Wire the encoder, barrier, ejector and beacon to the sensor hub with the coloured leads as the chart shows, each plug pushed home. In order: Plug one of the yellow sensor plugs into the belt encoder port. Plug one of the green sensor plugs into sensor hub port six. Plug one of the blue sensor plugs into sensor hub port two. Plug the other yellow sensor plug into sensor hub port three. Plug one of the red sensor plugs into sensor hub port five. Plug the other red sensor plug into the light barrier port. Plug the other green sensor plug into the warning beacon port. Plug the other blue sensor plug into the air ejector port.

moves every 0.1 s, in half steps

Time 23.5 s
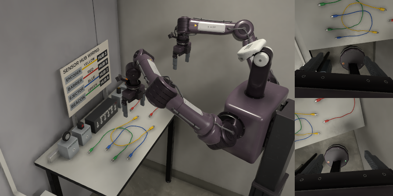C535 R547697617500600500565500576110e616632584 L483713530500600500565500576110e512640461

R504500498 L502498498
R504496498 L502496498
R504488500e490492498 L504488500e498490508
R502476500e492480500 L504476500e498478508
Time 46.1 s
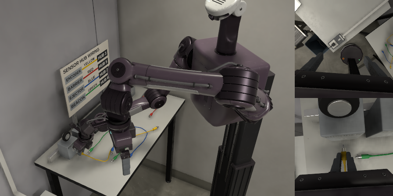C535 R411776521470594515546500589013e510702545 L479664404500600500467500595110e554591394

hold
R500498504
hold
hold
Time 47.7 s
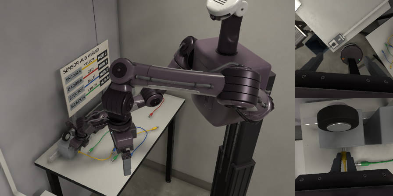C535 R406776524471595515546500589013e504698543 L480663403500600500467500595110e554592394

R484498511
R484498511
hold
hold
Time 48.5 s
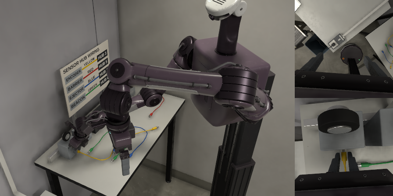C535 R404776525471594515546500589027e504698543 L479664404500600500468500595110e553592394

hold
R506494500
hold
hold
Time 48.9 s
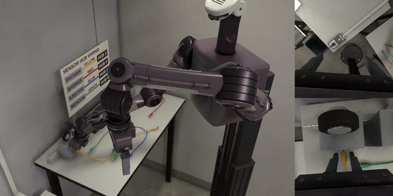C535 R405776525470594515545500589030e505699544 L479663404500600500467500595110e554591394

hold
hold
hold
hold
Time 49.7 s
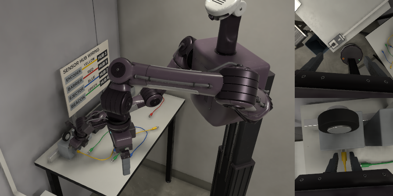C535 R405776525470594515545500589030e505699544 L479664404500600500467500595110e554591394

hold
hold
hold
hold
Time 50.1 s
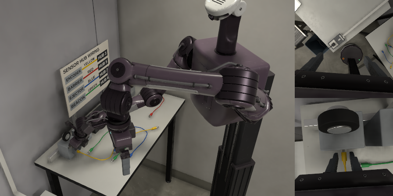C535 R405776525470594515545500589030e505699544 L479664404500600500467500595110e554591394

hold
hold
hold
hold
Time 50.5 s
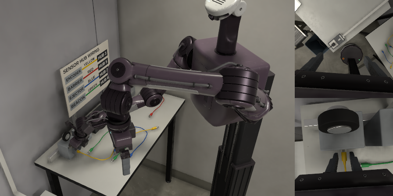C535 R405776525470594515545500589030e505699544 L479664404500600500467500595110e554591394

hold
hold
hold
hold
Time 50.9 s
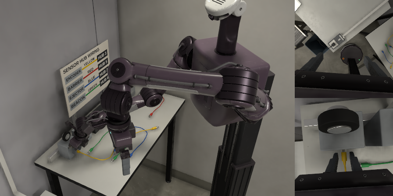C535 R405776525470594515545500589030e505699544 L479664404500600500467500595110e554591394

R504494502
R508478500500498500500
R514460495500496500500
R516462497500484500500
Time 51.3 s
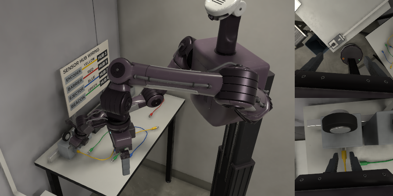C535 R406771524470594515544500590030e507701545 L479664404500600500467500595110e554591394

R514476501500470500500
R512484506500464500500
R512486508500464500500
R516490509500464500500
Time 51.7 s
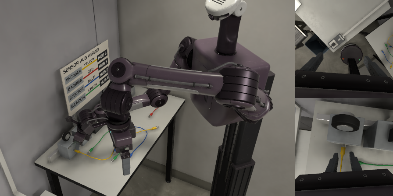C535 R408767525467594507521500598030e513704550 L479664404500600500467500595110e554591394

R518494511500462500500
R518496511500462500500
R517498513500464500500
R517500513498464500500
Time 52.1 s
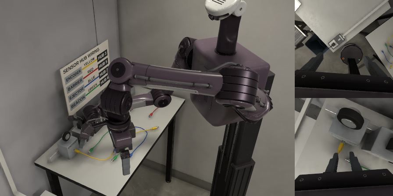C535 R412767527466594499495500600030e517706553 L479664404500600500467500595110e554592394

R517502513498464500500
R517502513500464500500
R517502513500464500500
R517504513500464500500
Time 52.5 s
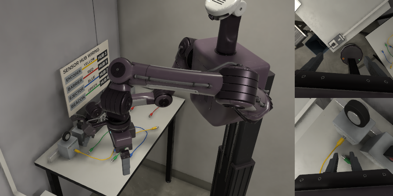C535 R415767530468594488465500594030e519707555 L479664404500600500467500595110e554592394

R517506513500462500500
R515504513500462500500
R515504513500464500500
R517504513500464500500
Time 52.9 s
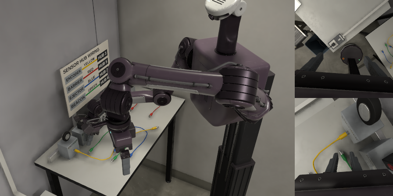C535 R418769533473594480440500580030e518706557 L479664404500600500467500595110e554592394

R517504513500464500500
R517504513498464500500
R515504513498464500500
R512502512500468500500
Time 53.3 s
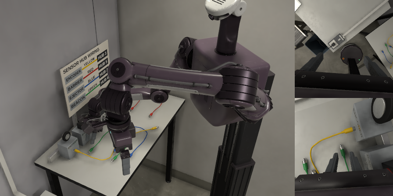C535 R421770536479594472420500560030e515704560 L479664404500600500467500595110e554592394

R512502510500474498500
R510502508500480500500
R508500506500484500500
R506498504
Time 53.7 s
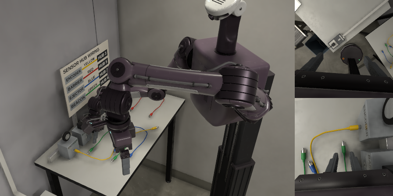C535 R423771538484594470412500547030e512702562 L479664404500600500467500595110e554592394

hold
hold
R504498498
R502500496
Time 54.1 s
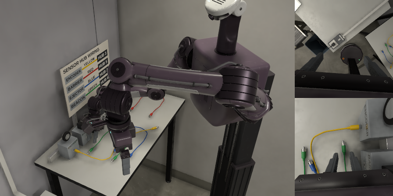C535 R423771538485594469411501545030e512702562 L479664404500600500467500595110e554592394

R498512488
R493526480
R495536482
R498538488
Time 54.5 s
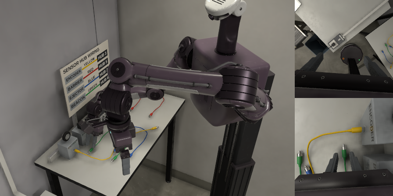C535 R421778534485594469411501545030e510701561 L479664404500600500467500595110e554592394

R502534496
R502526500
R502520500
R504512500
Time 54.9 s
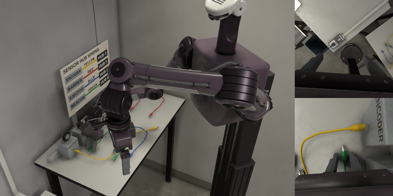C535 R421784534485594469411501545030e508700560 L479664404500600500467500595110e554592394

R504504500
hold
R502498500
R502498500500500500470
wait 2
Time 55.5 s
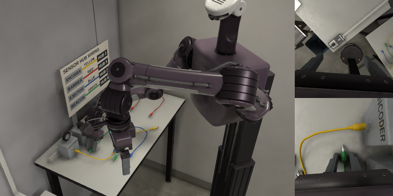C535 R421785534485594469411501545030e508700560 L479664404500600500467500595110e554592394

hold
hold
hold
hold
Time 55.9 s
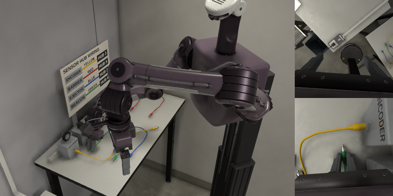C535 R421785534485594469411501545013e508700560 L479664404500600500467500595110e554592394

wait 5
R504496498
R504496496
hold
hold
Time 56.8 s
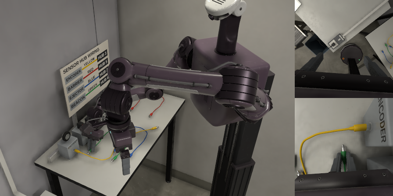C535 R421784533485594469411501545013e508700560 L479664404500600500467500595110e554592394

hold
R506476504
R508452510500504502500
R511434514500516500500
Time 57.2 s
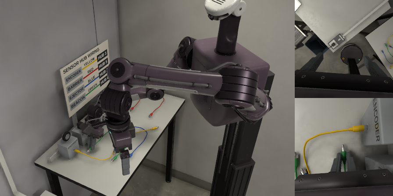C535 R422780535484594470411500547013e511702561 L479664404500600500467500595110e554592394

R513422516500528500500
R515416521500534500500
R519416529500534498500
R521422539500536498500
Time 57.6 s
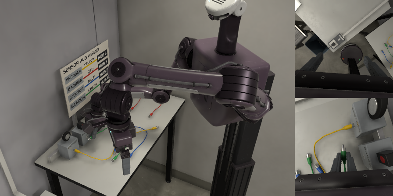C535 R425762540477594474425500566013e518706560 L479663404500600500467500595110e554592394

R526432549500536500500e516514453
R532446561500536500500e517514429
R539460571500538498500e515508419
R543476574500538498500e522506435
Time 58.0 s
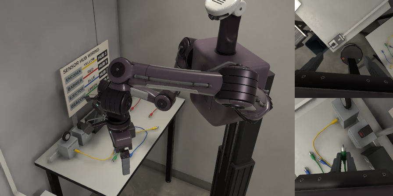C535 R430751551471594481443500582013e523709546 L479664404500600500467500595110e554591394

R545488576500536498500e533508461
R545494580500536500500e535510485
R545496582500536500500
R545500582500538500500
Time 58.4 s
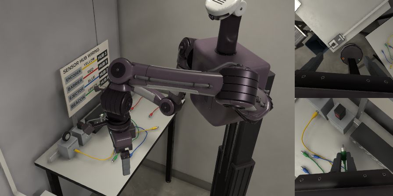C535 R440749570467594490471500596013e529711539 L479664404500600500467500595110e554592394

R543504580500538500500
R543508580502536500500
R543512580500536500500
R543518578500536500500
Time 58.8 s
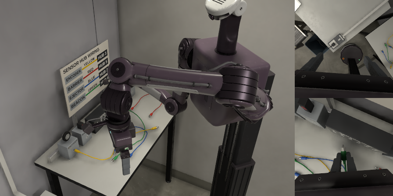C535 R450751588466594499499500600013e536713544 L479664404500600500467500595110e554591394

R541526575500536500500
R537538571500536500500
R533548567502536500500
R526554557502534500500
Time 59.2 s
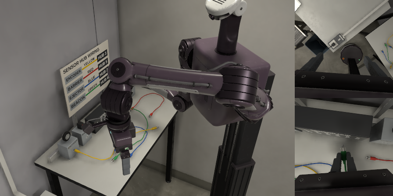C535 R457759604468594509527500596013e547714555 L479664404500600500467500595110e554592394

R518558547500532502500
R505556532500524502500
R495550518502516500500
R492542510
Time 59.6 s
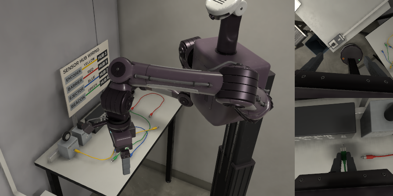C535 R458772612470594515545500590013e553713564 L479663404500600500467500595110e553592394

R492530504
R496514500500500502500
hold
R504498498
